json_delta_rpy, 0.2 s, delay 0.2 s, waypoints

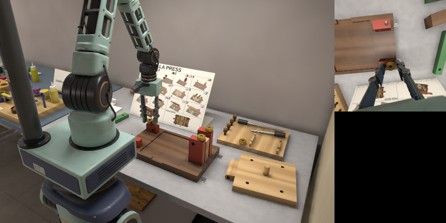R 393 55 940, 0 0 -100, -17 98 0, 39. Base. Camera -441 -556 1500, 75 47 -45, 53 -85 0

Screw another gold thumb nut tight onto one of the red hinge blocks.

{"arm": {"position": {"x": -0.5, "y": -0.5, "z": 0.0}, "rotation": {"roll": -0.1, "pitch": 0.0, "yaw": 49.6}}, "base": {"forward": 0.0, "left": -0.1, "turn_left": 0.0}}
